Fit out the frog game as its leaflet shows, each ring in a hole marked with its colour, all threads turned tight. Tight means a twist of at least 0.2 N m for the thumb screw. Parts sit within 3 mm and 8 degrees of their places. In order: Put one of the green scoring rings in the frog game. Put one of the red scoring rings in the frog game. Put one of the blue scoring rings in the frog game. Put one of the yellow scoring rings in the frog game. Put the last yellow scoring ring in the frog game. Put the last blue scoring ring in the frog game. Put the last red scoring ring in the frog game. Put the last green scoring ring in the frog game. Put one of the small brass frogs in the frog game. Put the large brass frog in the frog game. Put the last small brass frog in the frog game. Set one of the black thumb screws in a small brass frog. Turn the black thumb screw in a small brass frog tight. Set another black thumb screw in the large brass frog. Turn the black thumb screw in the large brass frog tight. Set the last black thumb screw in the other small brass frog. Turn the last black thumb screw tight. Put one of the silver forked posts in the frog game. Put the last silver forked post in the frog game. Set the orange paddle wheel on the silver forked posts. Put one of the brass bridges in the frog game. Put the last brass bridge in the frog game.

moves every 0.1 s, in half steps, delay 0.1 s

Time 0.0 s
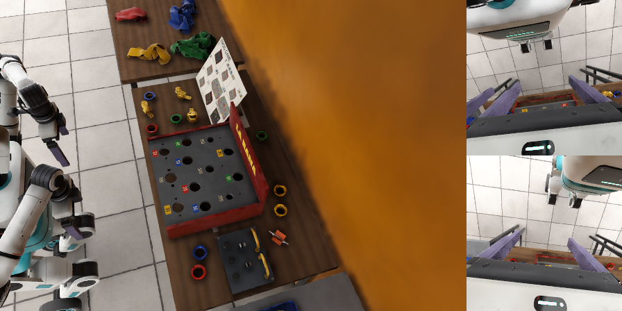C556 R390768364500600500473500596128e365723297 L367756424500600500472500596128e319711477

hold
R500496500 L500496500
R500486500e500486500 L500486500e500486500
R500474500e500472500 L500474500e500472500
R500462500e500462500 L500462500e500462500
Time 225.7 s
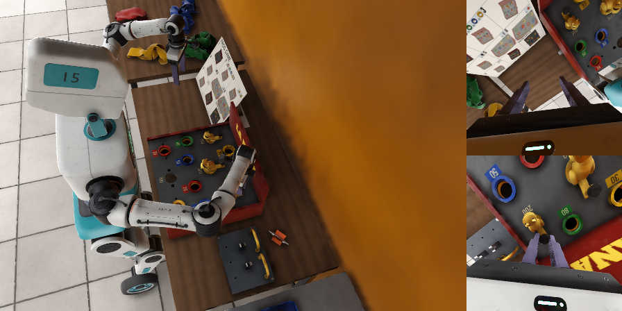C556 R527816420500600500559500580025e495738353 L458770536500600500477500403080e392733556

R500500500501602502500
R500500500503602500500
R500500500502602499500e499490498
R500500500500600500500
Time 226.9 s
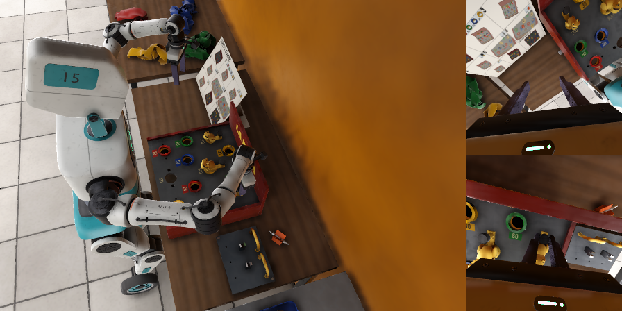C556 R527817420500600500528500404025e495734354 L458770536500600500477500403080e392734556

R500500500500602500500e497488500
R500500500500602500500
R500500500500600500500
R500500500502600499500
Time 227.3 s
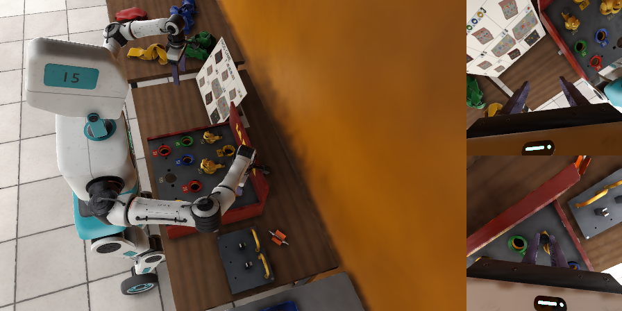C556 R527817420500600500452500412025e495732354 L458770536500600500477500403080e392733556

R498500501502602499500
R500500500502602499500e498484504
R500500500502602499500
R500500500502594499500
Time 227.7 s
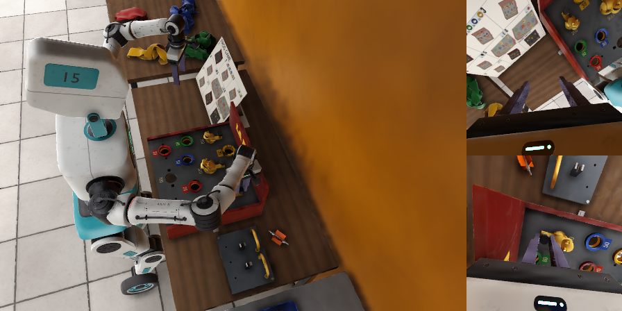C556 R527817420500600500402500480025e494729355 L458770536500600500477500403080e392734556

R500500500502558499500
hold
hold
hold
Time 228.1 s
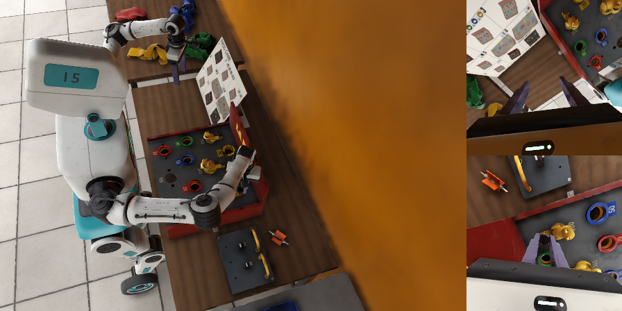C556 R527817420500600500401500516025e494728355 L458770536500600500477500403080e392734556

R500500500500500500510
R500500500500502500507
hold
hold
hold
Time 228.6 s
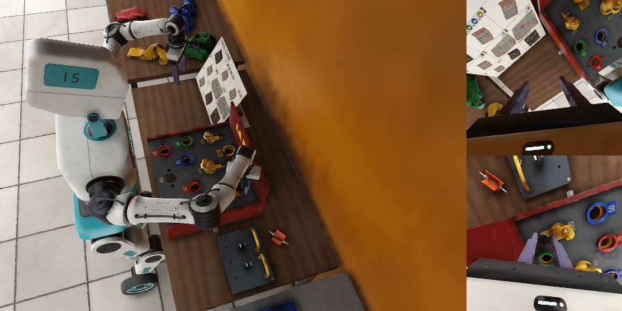C556 R527817420500600500401500516035e494728355 L458770536500600500477500403080e392734556

hold
R501500502500474500500
R501498502500430500500
R500500500500402500500
R499500498499394498500
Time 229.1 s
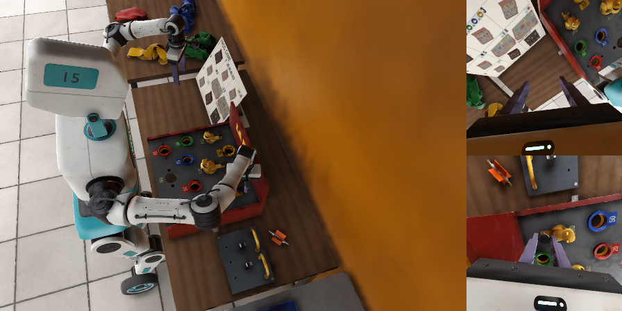C556 R527816420500600501402500482032e495730355 L458770536500600500477500403080e392734556

R500500500499394498500
R500500500500394500500
R500500500500392500500
R500500500500392500500e500500500
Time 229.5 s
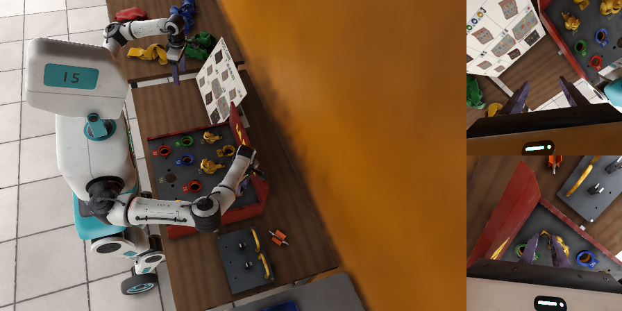C556 R527816420500600500438500422032e495732354 L458770536500600500477500403080e392734556

R500500500500392500500
R500500500500392500500
R500502500500394500500
R502500499499394498500
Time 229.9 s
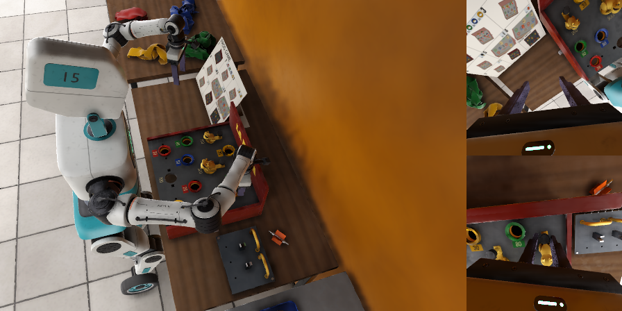C556 R527816420500600500515500401032e495733354 L458770536500600500477500403080e392733556

R500500500500392500500
R500500500500392500500
R500500500500392500500
R500500500500392500500
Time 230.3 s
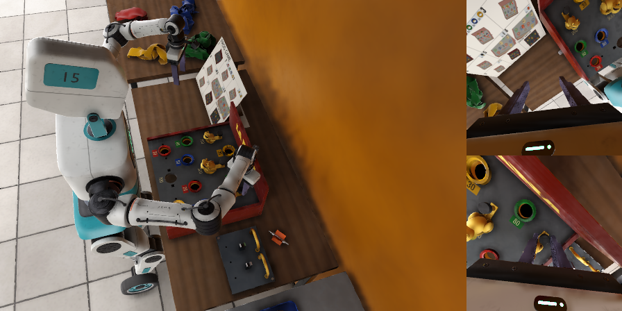C556 R527816420500600500583500444032e495735353 L458770536500600500477500403080e392733556

R500500500500394500500e500500500
R500500500500394500500
R498500501500392500500
R500500500500392500500
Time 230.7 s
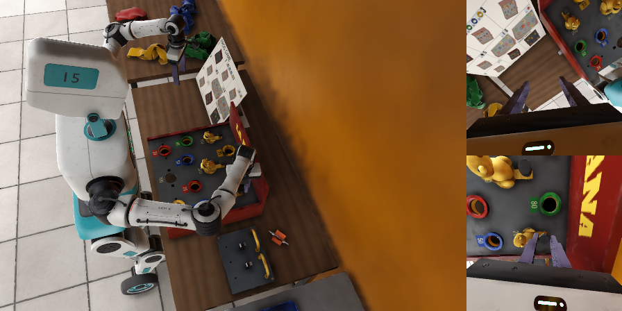C556 R527816420500600500598500522032e495736353 L458770536500600500477500403080e392734556

R500500500500392500500
R500500500500392500500
R500500500500392500500
R500500500499394498500e500500500
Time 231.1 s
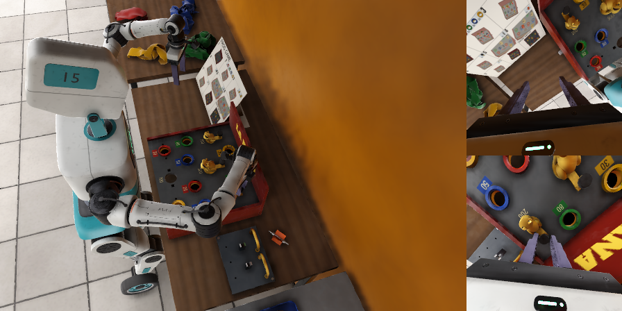C556 R527816420500600500550499587032e495738352 L458770536500600500477500403080e392734556

R500500500499394498500
R500500500500392500500
R500500500498392501500
R502500499500392500500
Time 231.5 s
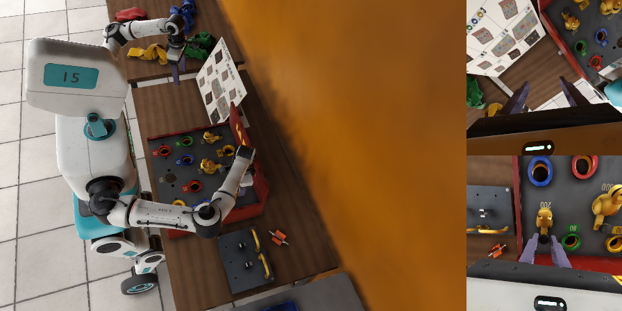C556 R527816420500600501470500595032e495739352 L458770536500600500477500403080e392733556

R500500500500418500468
R500500500499462498500
R500500500499490498500
hold
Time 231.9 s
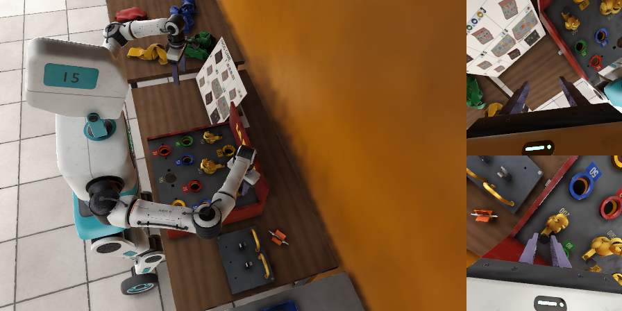C556 R527816420500600500423500564032e495740352 L458770536500600500477500403080e392733556

hold
hold
R500500500500526500500e501492504
R500500500501570502500
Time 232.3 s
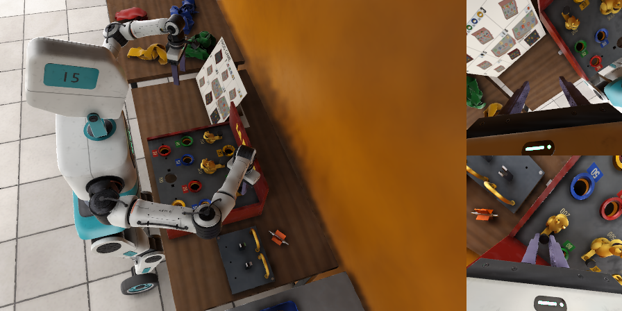C556 R527816420501600500424500565025e495740352 L458770536500600500477500403080e392733556

R500500500501598502500
R500500500500606500500
R500500500500608500500
R500500500501608502500
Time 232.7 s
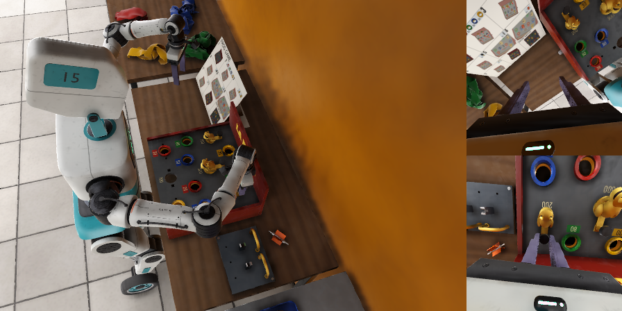C556 R527816420501600500487500599025e495739352 L458770536500600500477500403080e392733556

R500500500501608502500e499492498
R500500500502608499500
R500500500502608499500
R500500500502608499500
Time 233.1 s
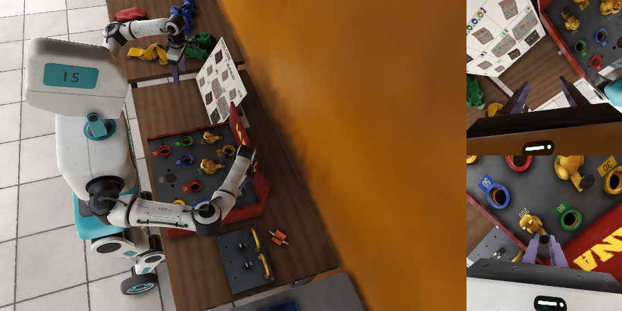C556 R527816420500600500564500577025e495737353 L458770536500600500477500403080e392733556

R500500500502608499500e499492498
R500500500502608499500
R500500500502608499500
R500500500502608499500
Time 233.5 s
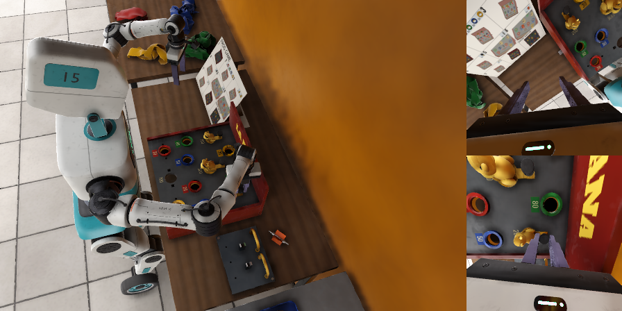C556 R527816420500600500600500505025e495736353 L458770536500600500477500403080e392734556

R500500500500608500500e498490501
R500500500500608500500
R500500500500610500500
R500500500500610500500
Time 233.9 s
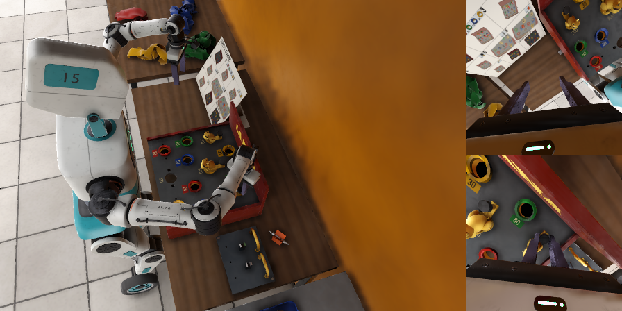C556 R527817420500600500563500423025e495735353 L458770536500600500477500403080e392734556

R500500500500608500500
R500500500500608500500
R500500500500608500500e499486506
R500500500500608500500
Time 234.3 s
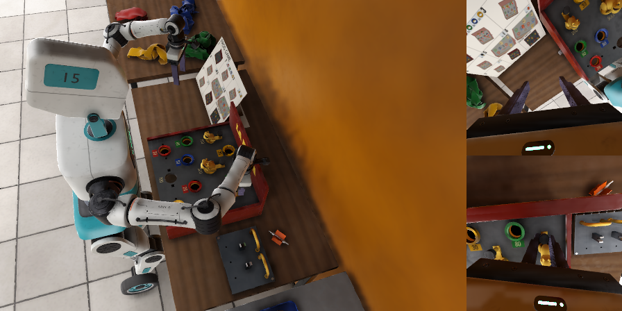C556 R527817420500600500496500400025e495734354 L458770536500600500477500403080e392734556

R500500500500608500500
R500500500500608500500
R500498500500608500500
R500498500500608500500
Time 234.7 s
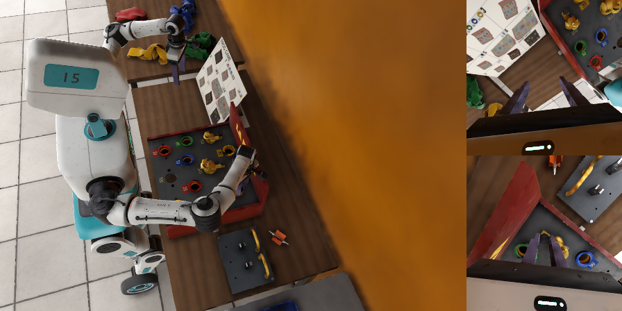C556 R527817420500600500424500435025e495731354 L458770536500600500477500403080e392734556

R500498500500608500500
R500498500500608500500e497484502
R500498500500584500500
R500498500500540500500
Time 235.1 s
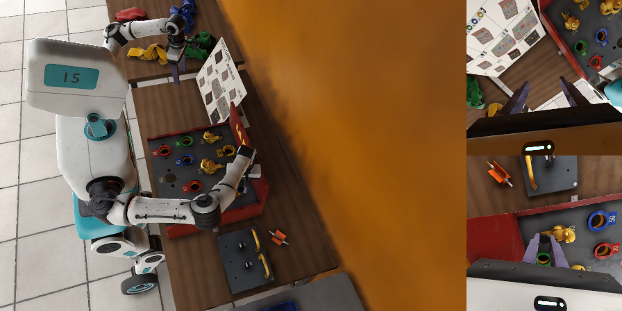C556 R527817420500600500400500510025e494729355 L458770536500600500477500403080e392734556

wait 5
R500496500
hold
hold
R500496500500500500510
R500496500500500500507
hold
hold
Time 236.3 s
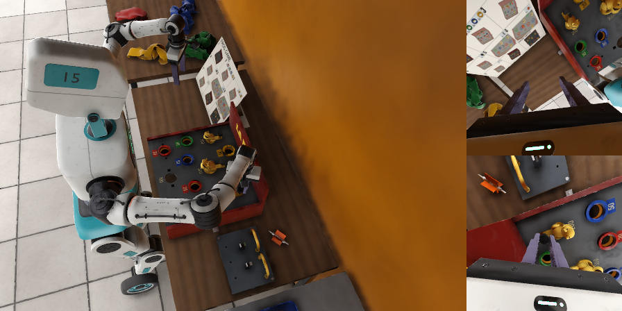C556 R527817420500600500402500519025e494729355 L458770536500600500477500403080e392734556

hold
hold
R499502498500476500500
R499502498500432500500
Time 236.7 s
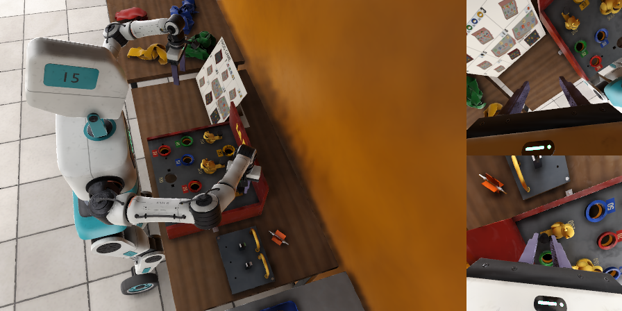C556 R527816420500600500401500517032e494729355 L458770536500600500477500403080e392734556

R500502500500402500500
R501500502500394500500
R498500501500394500500
R500500500499392498500
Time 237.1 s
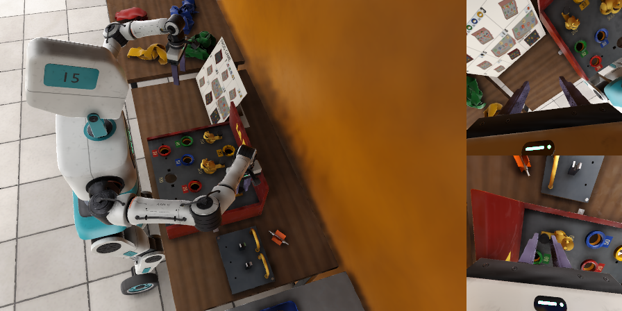C556 R527816420500600500410500456032e495731354 L458770536500600500477500403080e392734556

R500500500499392498500e499504496
R500500500500392500500
R500500500500392500500
R500502500500394500500
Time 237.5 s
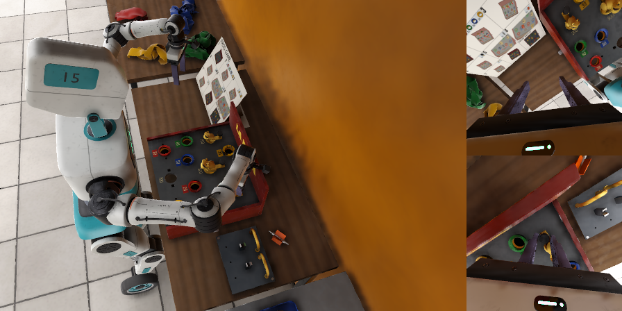C556 R527816420500600500471500404032e495732354 L458770536500600500477500403080e392734556

R500500500500394500500
R500500500500392500500e499504496
R500500500500392500500
R500500500500392500500
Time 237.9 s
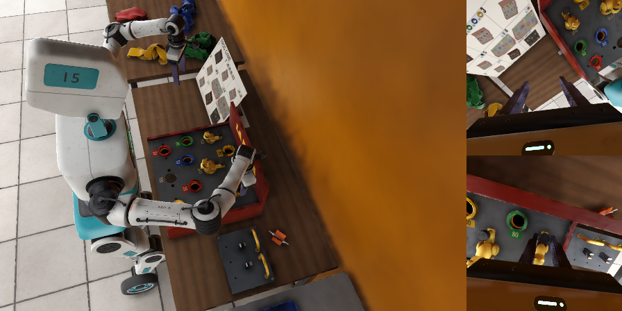C556 R527816420500600500550500414032e495734353 L458770536500600500477500403080e392734556

R500500500500392500500
R500500500500392500500
R500500500500394500500e500500500
R500500500500394500500
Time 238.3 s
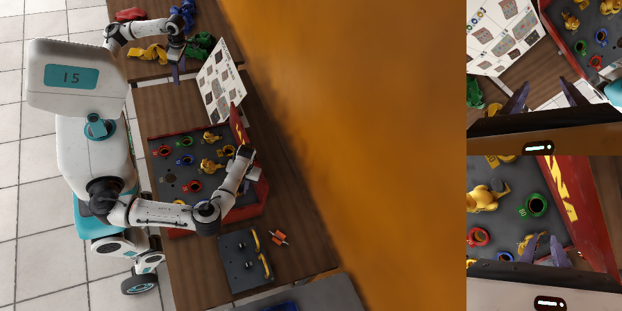C556 R527816420500600500599500489032e495736353 L458770536500600500477500403080e392734556

R500500500500392500500
R500500500500392500500
R500500500500392500500
R500500500499392498500
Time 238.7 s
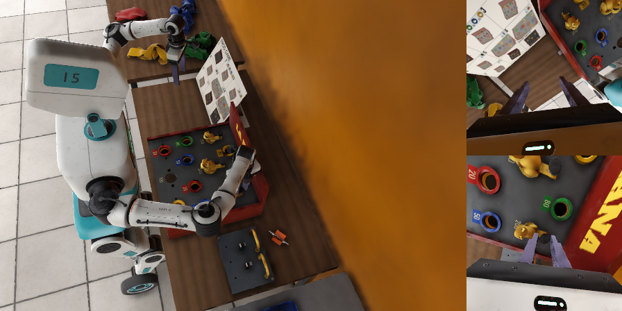C556 R527816420500600500582500557032e495737352 L458770536500600500477500403080e392734556

R500500500499394498500
R500500500500394500500e500500500
R500500500500392500500
R502500499500392500500
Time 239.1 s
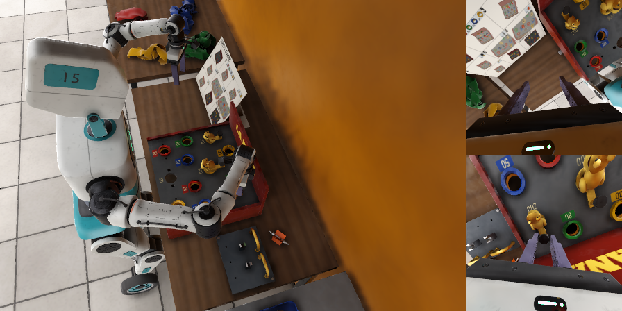C556 R527816420500600501515499599032e495738352 L458770536500600500477500403080e392734556

R500500500497392500500
R500500500499392498500
R500500500500418500500
R500500500500462500500
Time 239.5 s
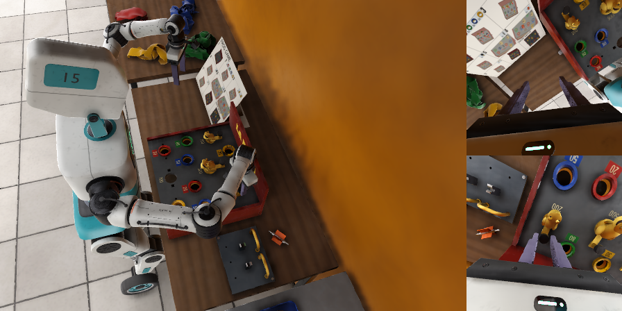C556 R527816420500600500431500573032e495740352 L458770536500600500477500403080e392734556

hold
hold
R500500500500500500468
hold
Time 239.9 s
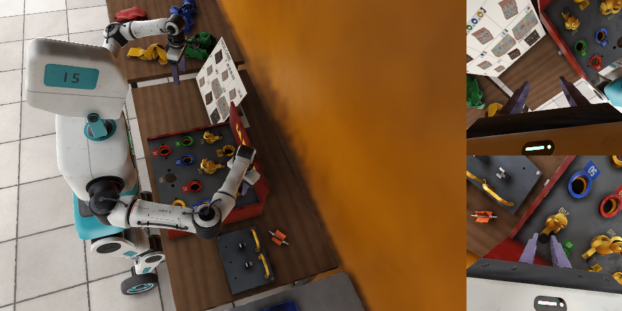C556 R527816420500600500425500566032e495740352 L458770536500600500477500403080e392734556

hold
hold
hold
hold
R500500500500524500500
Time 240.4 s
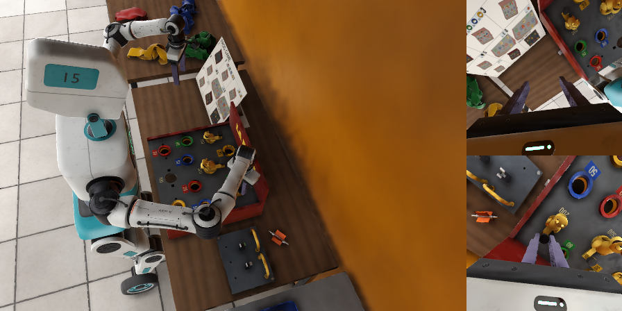C556 R527816420500600500425500566025e495740352 L458770536500600500477500403080e392734556

R500500500500568500500e501492504
R500500500500598500500
R500500500501606502500
R498500501501608502500
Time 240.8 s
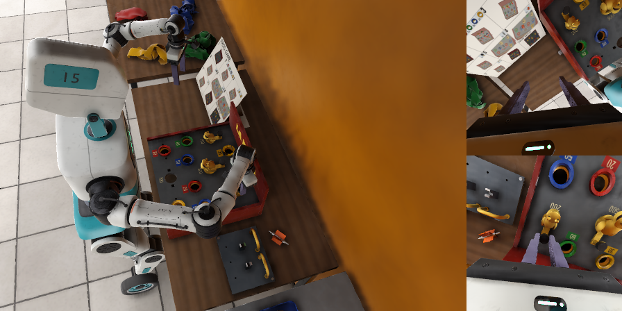C556 R527816420501600500460500592025e495739352 L458770536500600500477500403080e392734556

R498500501500608500500
R498500501500608500500e500490503
R498500501501608502500
R498500501501608502500
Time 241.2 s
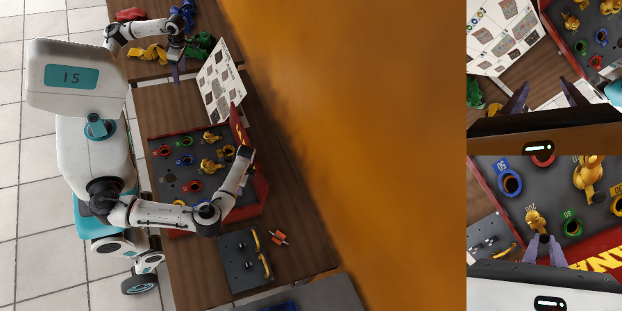C556 R527816420500600500540500591025e495738353 L458770536500600500477500403080e392734556

R498500501502606499500
R498500501502606499500
R498500501502608499500e499492498
R498500501502608499500
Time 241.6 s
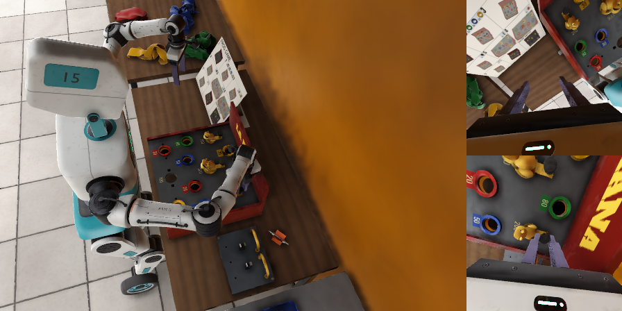C556 R527816420500600500594500533025e495737353 L458770536500600500477500403080e392734556

R498500501502608499500
R500500500502608499500
R500498500502608499500e500486503
R500498500500608500500
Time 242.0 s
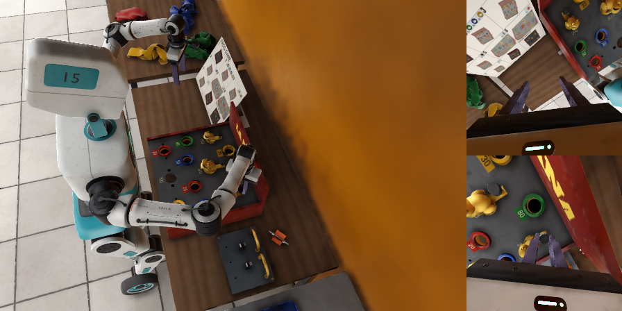C556 R527816420500600500588500453025e495736353 L458770536500600500477500403080e392734556

R500498500500608500500
R500498500500606500500
R500498500500606500500
R500498500500608500500
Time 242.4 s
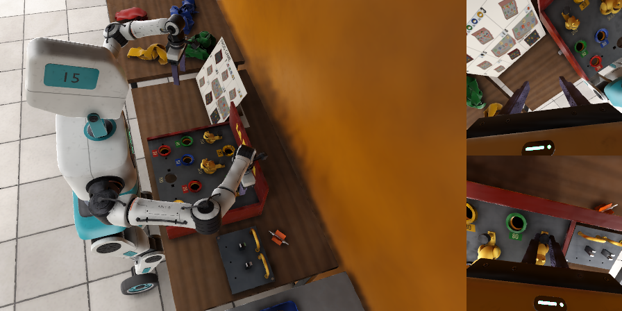C556 R527816420500600500526500403025e495734353 L458770536500600500477500403080e392733556

R500498500500608500500
R500498500502608499500
R500498500502608499500e498488501
R500498500502608499500
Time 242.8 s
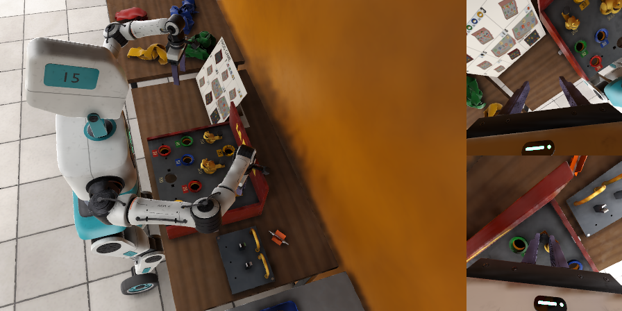C556 R527816420500600500438500421025e495732354 L458770536500600500477500403080e392734556

R500498500502608499500
R500498500502608499500e497486500
R500498500502608499500
R500498500500582500500
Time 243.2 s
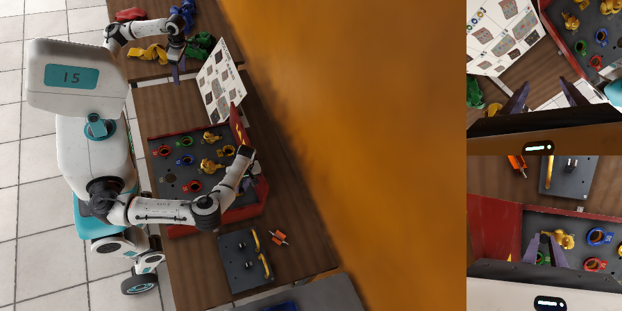C556 R527816420500600500400500492025e494729355 L458770536500600500477500403080e392733556

R500498500500538500500
R500498500500510500500
hold
hold
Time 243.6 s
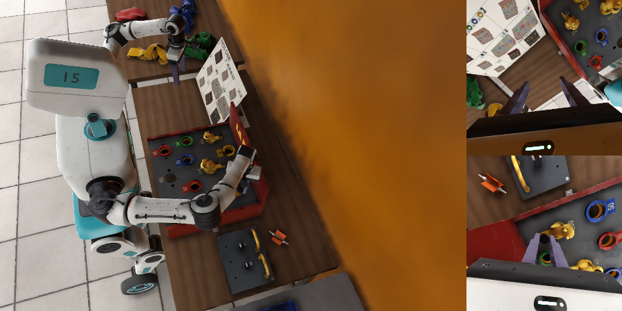C556 R527816420500600500402500520025e494729355 L458770536500600500477500403080e392734556

R500498500500500500510
R500498500500500500507
hold
hold
R500500500500476500500
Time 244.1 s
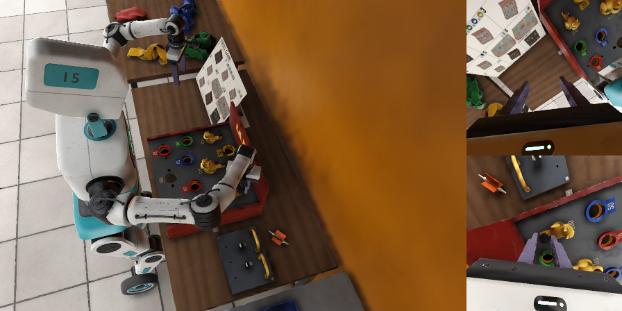C556 R527816420500600500402500520032e494729355 L458770536500600500477500403080e392733556

R500500500500432500500
R499502498500402500500
R500502500500394500500
R498500501500392500500e500506497
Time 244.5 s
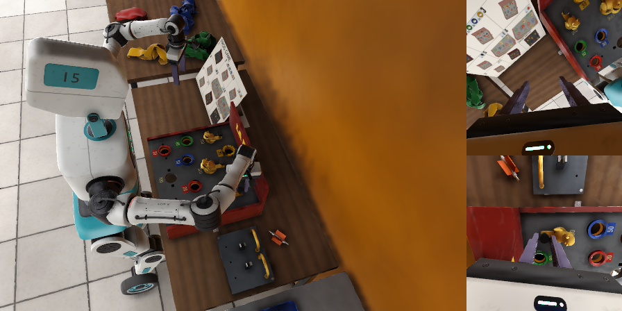C556 R527816420500600500406500466032e495731354 L458770536500600500477500403080e392734556

R500500500499392498500
R500500500499392498500
R500500500500392500500
R500500500500392500500
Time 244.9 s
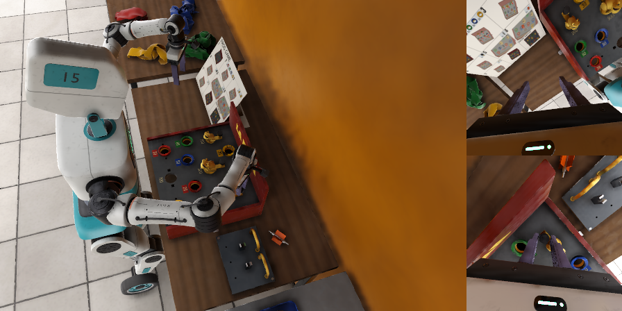C556 R527816420500600500452500412032e495732354 L458770536500600500477500403080e392734556

R500500500500394500500
R500500500500394500500e500500500
R502502499500392500500
R500500500500392500500
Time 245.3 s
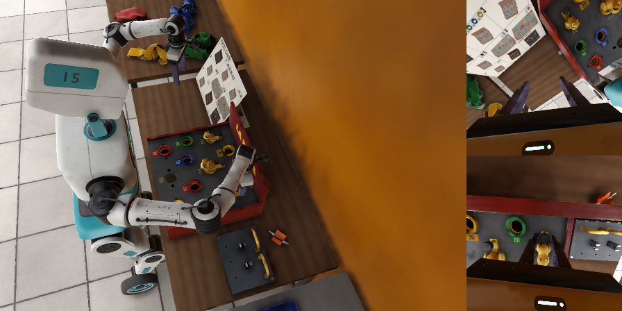C556 R527816420500600500531500405032e495734353 L458770536500600500477500403080e392734556

R500500500500392500500
R500500500500392500500
R500500500500394500500
R500500500500394500500
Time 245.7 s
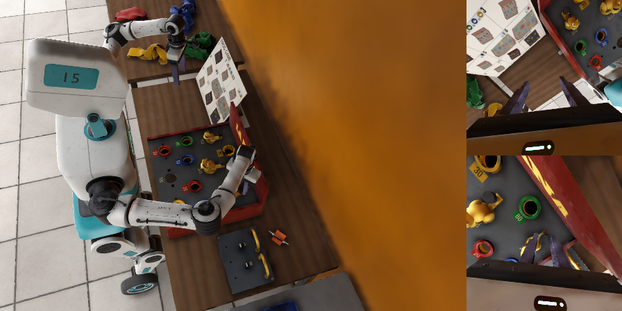C556 R527816420500600500591500459032e495736353 L458770536500600500477500403080e392734556

R500500500500392500500
R500500500500392500500e500500500
R500500500500392500500
R498500501500392500500
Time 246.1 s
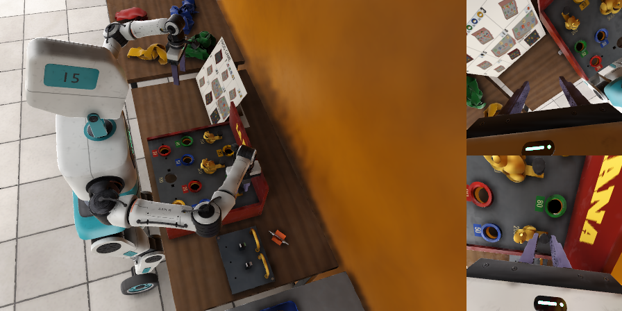C556 R527816420500600500588500548032e495737352 L458770536500600500477500403080e392733556

R500500500500392500500
R500500500499392498500
R500500500499394498500
R500500500500394500500
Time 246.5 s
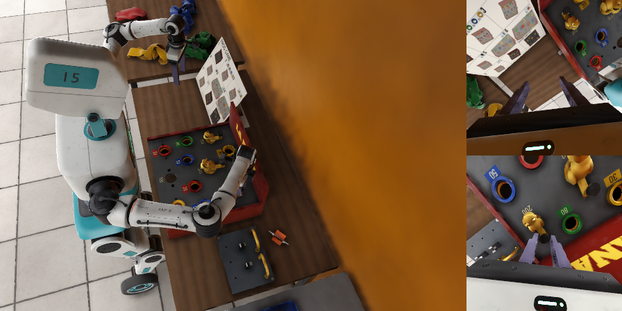C556 R527816420500600500534500594032e495738352 L458770536500600500477500403080e392733556

R500500500500392500500e500498500
R500500500500392500500
R500500500499392498500
R500500500499418498500
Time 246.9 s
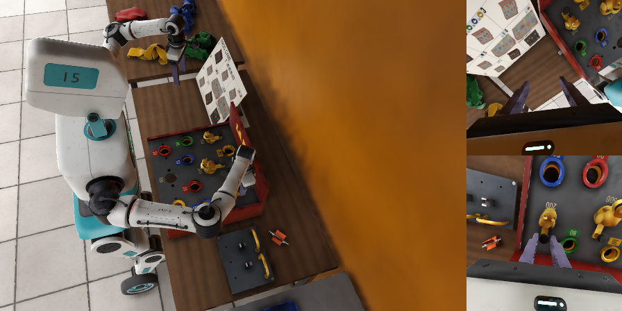C556 R527816420500600501446500584032e495739352 L458770536500600500477500403080e392733556

R500500500500462500500
hold
hold
R500500500500500500468
